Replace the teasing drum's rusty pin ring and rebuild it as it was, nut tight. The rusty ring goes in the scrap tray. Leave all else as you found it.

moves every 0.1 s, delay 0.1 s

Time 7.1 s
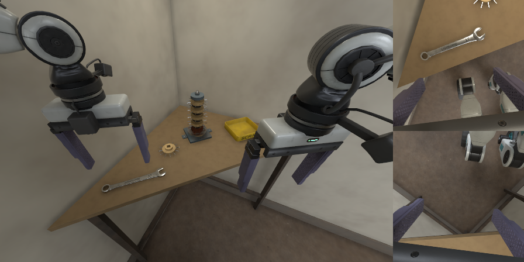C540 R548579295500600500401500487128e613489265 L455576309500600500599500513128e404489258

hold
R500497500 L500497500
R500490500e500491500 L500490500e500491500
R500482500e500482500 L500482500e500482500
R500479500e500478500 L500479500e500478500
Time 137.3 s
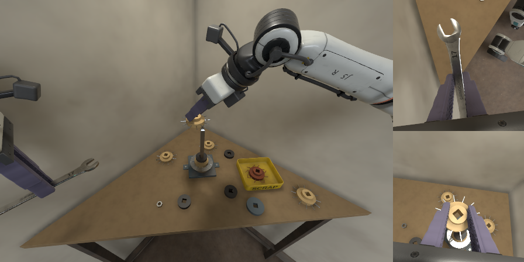C540 R504561343452577542566500575033e604532298 L423575291500600500570500429017e374514234

R511503507
hold
R500500500
hold
R500501499
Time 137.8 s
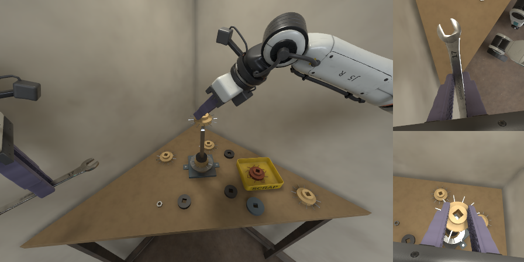C540 R509562346454578542567500574033e608533296 L423575291500600500570500429017e374514234

R500507499
R500515500
R500520500
R500523500
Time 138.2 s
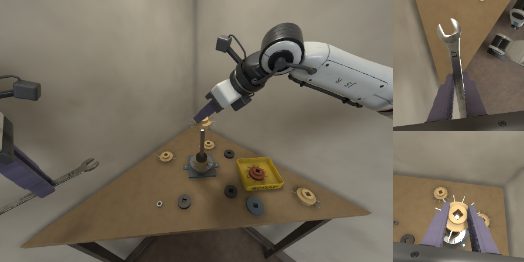C540 R509567346454578542567500574033e609535296 L423575291500600500570500429017e374514234

R500526500
R500531500
R500538500
R500544500
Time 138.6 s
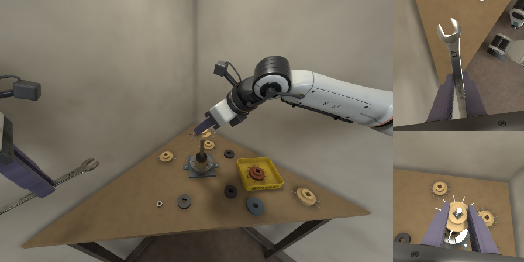C540 R509580346454578542567500574033e610540295 L423575291500600500570500429017e374514234

R500545500e504519496
R500544500e504516496
R500537499
R500528499
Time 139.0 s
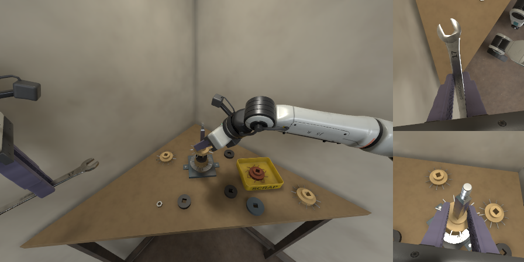C540 R509599346454578542567500574033e611549293 L423575291500600500570500429017e374514234

R500517500
R500509500500500500517
hold
hold
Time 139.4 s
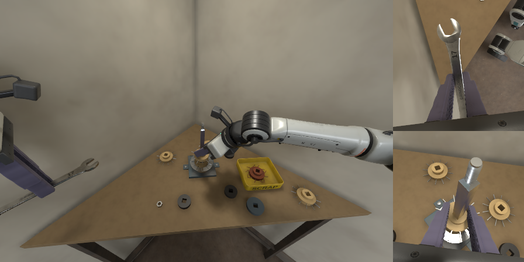C540 R509606346454578542567500574033e611553293 L423575291500600500570500429017e374514234

hold
hold
hold
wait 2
R500491500
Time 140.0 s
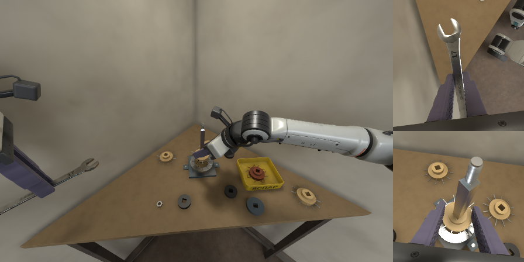C540 R509606346454578542567500574050e611553293 L423575291500600500570500429017e374514234

R502482498
R514478488
R528482480500500500526
R538494489500503500500
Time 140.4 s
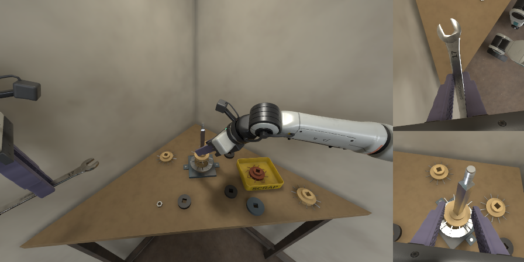C540 R513598342454578543567500574050e614550291 L423575291500600500570500429017e375514234

R543509505500507500500
R539522523499510500500
R534528536499511500500e505505493
R530529539500511500500e500504499
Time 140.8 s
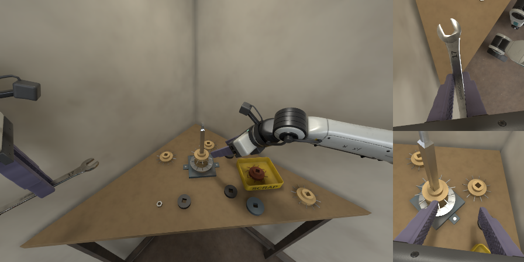C540 R530603347458578547575500566076e624550281 L423575291500600500570500429017e374514234

R527525536501510500500
R521519527501507500500
R514513517500505500500
R507506509
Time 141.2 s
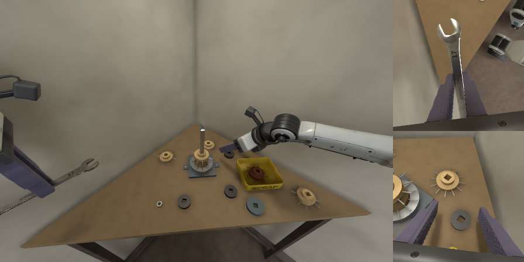C540 R541613361464578552583501556076e624552280 L423575291500600500570500429017e374514234

hold
hold
hold
R500509499500500499486
R500518500
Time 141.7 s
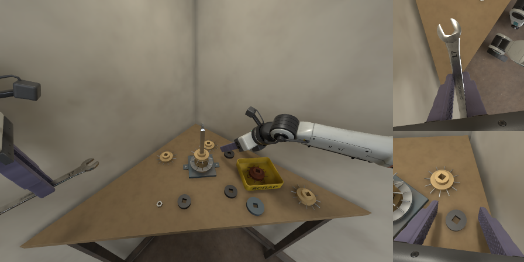C540 R542614362465578553584501554076e624552281 L423575291500600500570500429017e374514234

R500523500
R500522500
R500516500
R500508500500500500460
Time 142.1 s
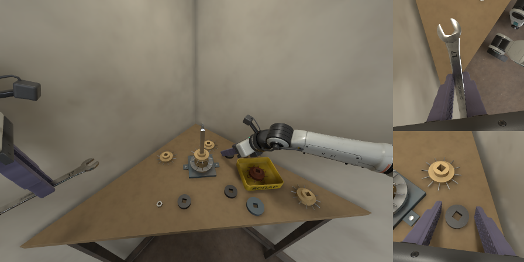C540 R542623362466578553584500554062e623556281 L423575291500600500570500429017e374514234

R500502500500500500460
R500500500500500500460
R500500500500500500490
R500500500500500500490
R500500500500500500490
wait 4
R500490500
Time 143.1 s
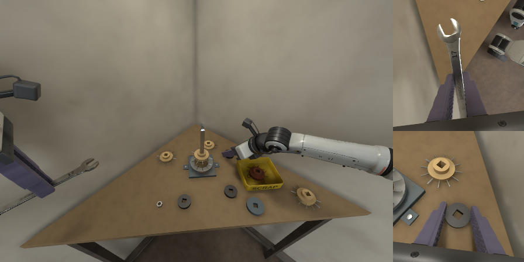C540 R542625362466578553584500554044e622557281 L423575291500600500570500429017e374514234

R500478500
R500463500
R499453499
R498447499500500500500e503480501
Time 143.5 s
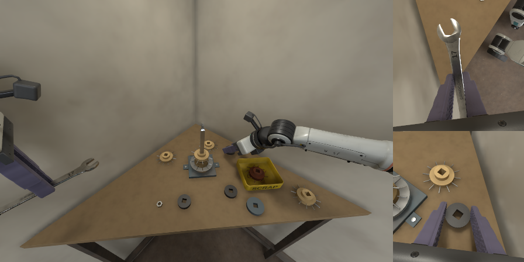C540 R542616362466578553584500554044e623554281 L423575291500600500570500429017e374514234

R496445498e501478503
R492444496
R487444494
R480443491
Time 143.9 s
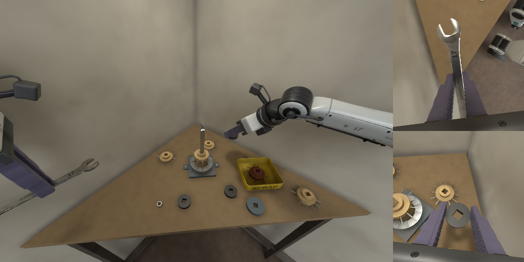C540 R540592361466578553584500554044e624545282 L423575291500600500570500429017e374514234

R475445488
R469454485
R463465482e476480520
R459482481e473483520
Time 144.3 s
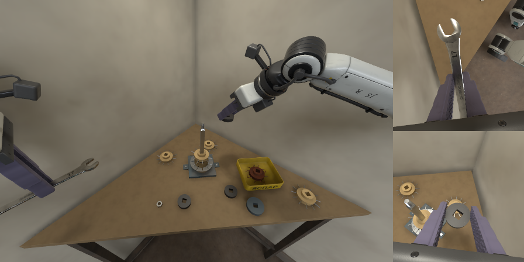C540 R529568356466578553584500554044e617537289 L423575291500600500570500429017e374514234

R459497481
R466504484
R476504488
R488503493
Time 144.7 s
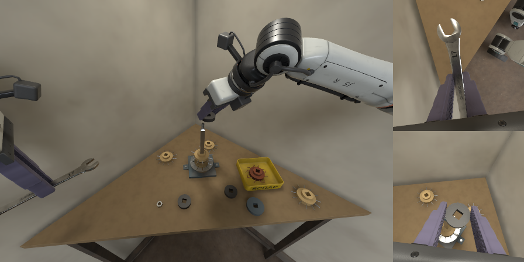C540 R513565349466578553584499554044e606532297 L423575291500600500570500429017e375514234

hold
R500500500
hold
R500501500
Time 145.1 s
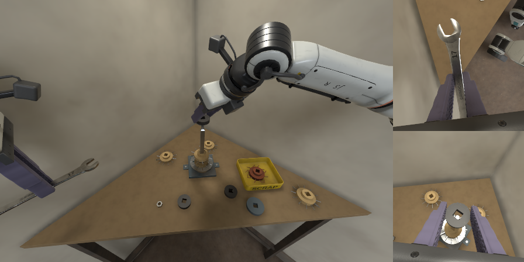C540 R509565346466578553584500554044e603532299 L423575291500600500570500429017e374514234

R500508500
R500517500
R500522500
R500524500
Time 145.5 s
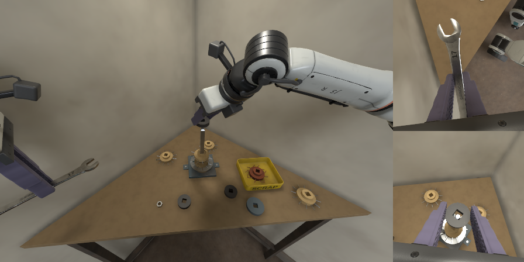C540 R509569346466578553584500554044e604534299 L423575291500600500570500429017e374514234

R500530500
R500537500
R500544501
R500546500e504520497
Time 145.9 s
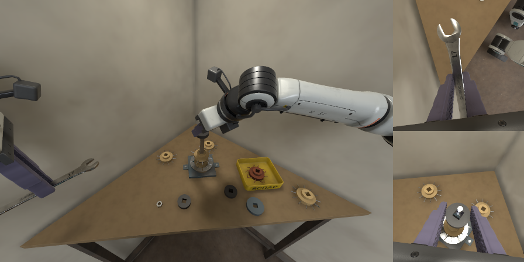C540 R509582346466578553584500554044e605541298 L423575291500600500570500429017e374514234

R500541500e501516498
R500532500
R500520500
R499510500500500500518
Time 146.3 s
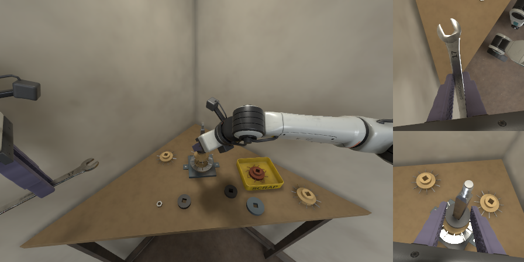C540 R509600347466578553584500554044e606549297 L423575291500600500570500429017e374514234

R500504500
hold
hold
hold
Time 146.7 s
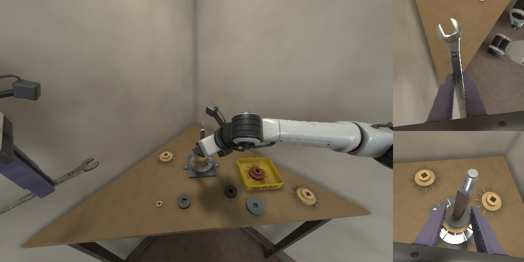C540 R509603347466578553584500554044e606550297 L423575291500600500570500429017e374514234

hold
hold
hold
R500489499
R502478495
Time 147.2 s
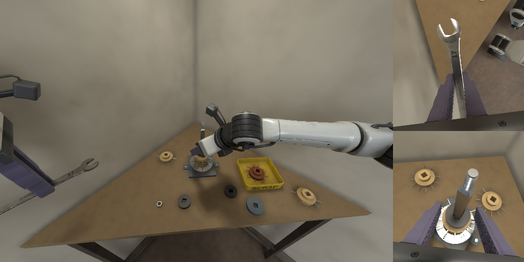C540 R509602346466578553584500554062e606550297 L423575291500600500570500429017e374514234

R512476479
R519481461500500500503
R504494450498500499500e503493498
R480508449496500498500
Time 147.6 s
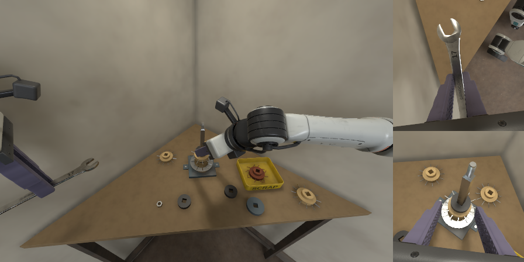C540 R514593335466578553584500554062e611546294 L423575291500600500570500429017e374514234

R459517464495500497500
R448521484495500496500
R446521509495500496500
R450519530495500497500e449504514
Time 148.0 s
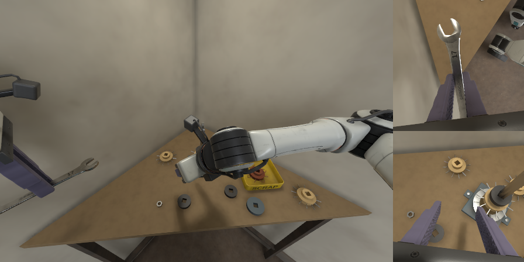C540 R495600323470583547584499554065e593548304 L423575291500600500570500429017e375513234

R457517544496500498500
R463515551496499498500
R470515553496499498500
R475512552497500499500
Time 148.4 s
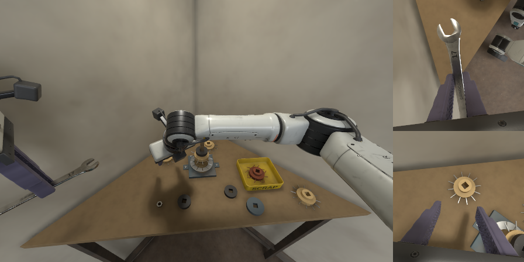C540 R477608342474588541584499554065e572550308 L423576291500600500570500429017e374514234

R482509541498500500500
R489506529499500500500
R495503516
hold
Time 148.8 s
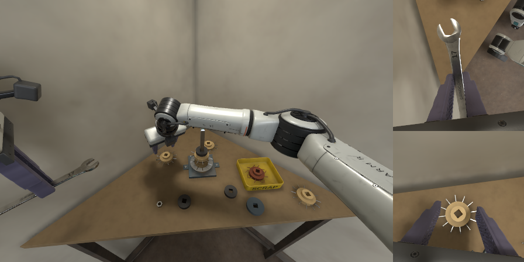C540 R470612357476589537584500554065e558551308 L423576291500600500570500429017e374514234

hold
hold
hold
hold
R501509501500500500485
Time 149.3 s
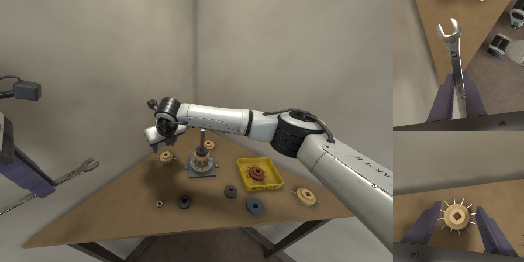C540 R470612358475589538584500554065e558551308 L423576291500600500570500429017e374514234

R500517501
R500522500
R500522500
R500516500
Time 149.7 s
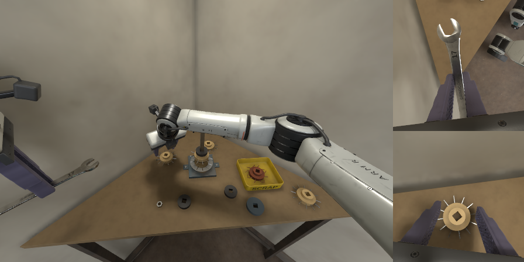C540 R470618358475589538584500554059e558554308 L423576291500600500570500429017e374514234

R500507500501500500460
R500503500500500500460
R500501500500500500467
hold
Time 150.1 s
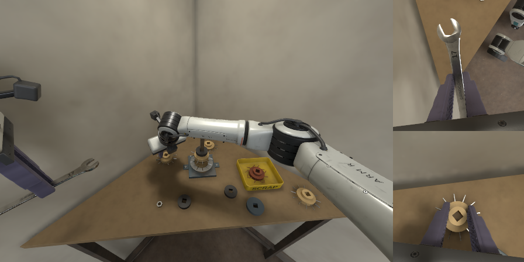C540 R470623358475589538584500554033e557557307 L423575291500600500570500429017e374514234

hold
hold
R500491500
R500478499
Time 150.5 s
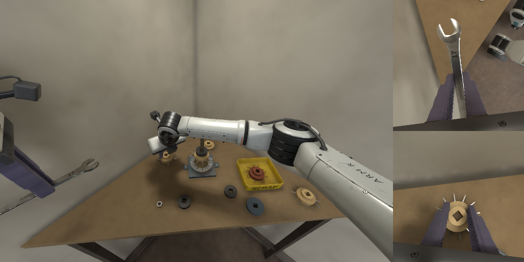C540 R470623358475589538584500554033e557557307 L423576291500600500570500429017e374514234

R500461500
R501450500
R503446499
R506445499500498500500
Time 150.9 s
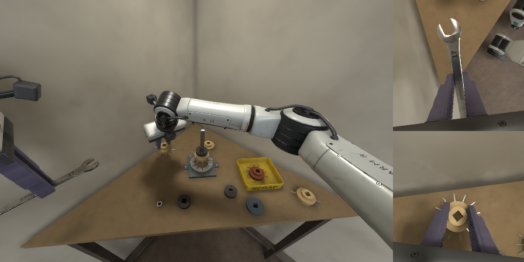C540 R470605358475589539584500554033e558549308 L423576291500600500570500429017e374514234

R511443497500496500500
R518443494499495499500
R525444492499494499500
R530447491500492500500
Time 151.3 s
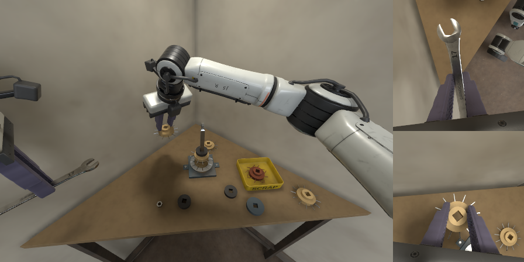C540 R477580356473589537580500559033e563537309 L423576291500600500570500429017e374514234

R537455489500491500500
R543466487499491500500
R546483486499492500500
R545498487500493499500
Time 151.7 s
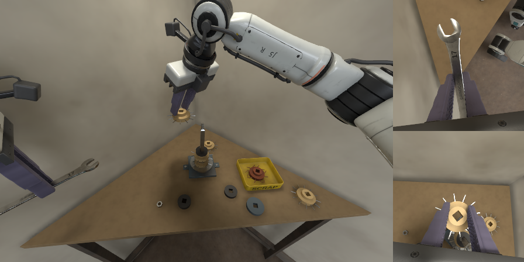C540 R493562351468589533572500569033e579530307 L423576291500600500570500429017e374514234

R537505489499495499500
R526505492499496500500
R514504496
hold
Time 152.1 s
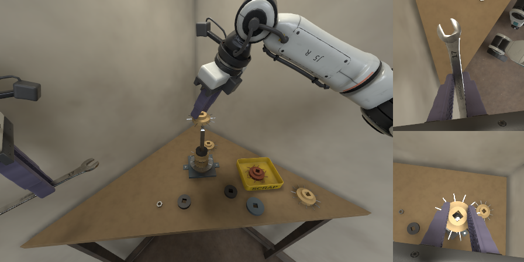C540 R508563346466589531567500575033e595533303 L423575291500600500570500429017e374514234

hold
hold
R500508500
R500516500
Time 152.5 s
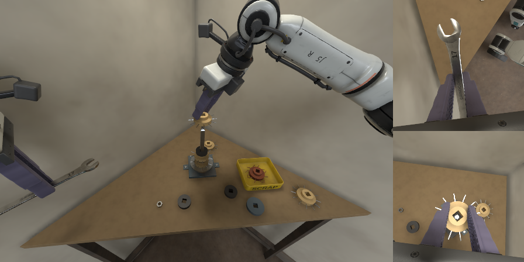C540 R508563346466589531567500575033e596533303 L423576291500600500570500429017e374514234

R500521500
R500523501
R500528500
R500533500
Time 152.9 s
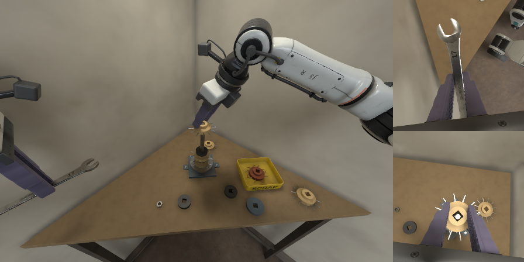C540 R508573347466589531567500574033e597537302 L423575291500600500570500429017e374514234

R500540500e506514497
R500543500e504517497
R500538500e504516497
R500530500e501514498
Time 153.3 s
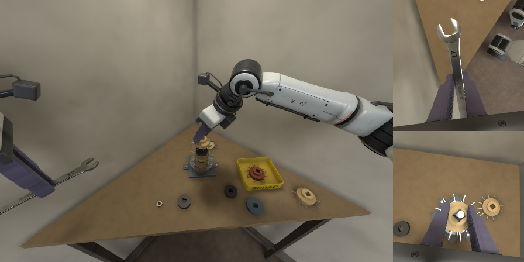C540 R508590346466589530567500574033e600545301 L423575291500600500570500429017e374514234

R499518500e500509499
R500509500500500500517
hold
hold
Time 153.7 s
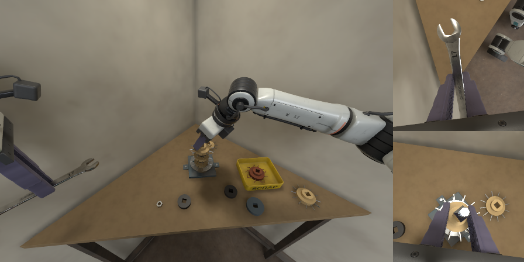C540 R508597347466589531567500575033e601549300 L423575291500600500570500429017e374514234

hold
hold
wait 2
R500500500
hold
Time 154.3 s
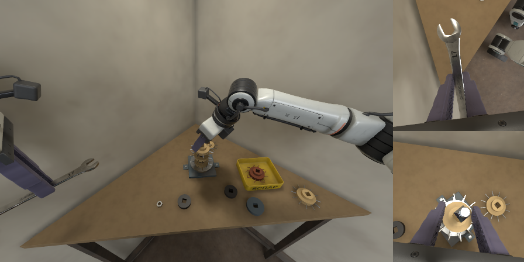C540 R508597346466589531567500575050e601549300 L423575291500600500570500429017e374514234

hold
R500491500
R502482498
R514478488
R527481476500499500526
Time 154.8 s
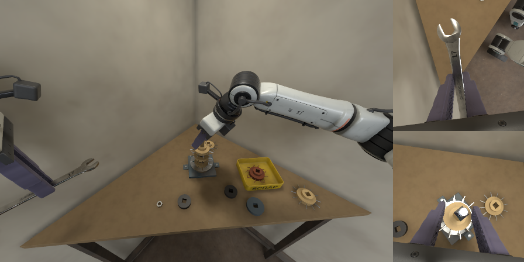C540 R509592345466589531567500575050e601547300 L423575291500600500570500429017e375514234

R534496467500497500500
R535514464499494499500
R530531466499491499500
R524541469499488500500
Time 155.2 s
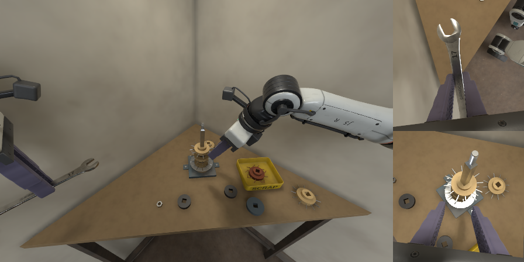C540 R523593331465589529562499579058e615547290 L423575291500600500570500429017e374514234

R521543471499488500500
R519540473500490500500
R514530480500492500500
R510520487499495500500
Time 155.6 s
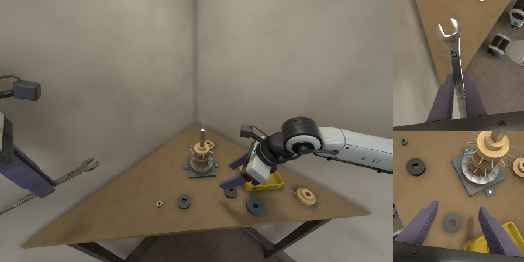C540 R532611319460589522548500588076e627552276 L423575291500600500570500429017e374514234

R505510494
R501503498500499500500
hold
hold
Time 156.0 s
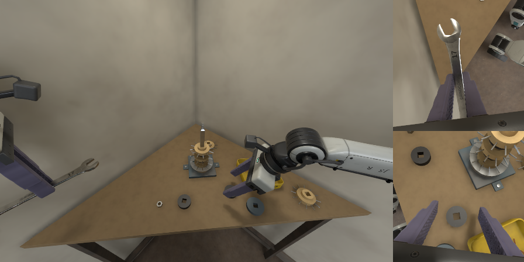C540 R534615317459589521545500589076e630552272 L423575291500600500570500429017e374514234

R501509500500500500486
R500518500
R500522500
R500522500e497504502
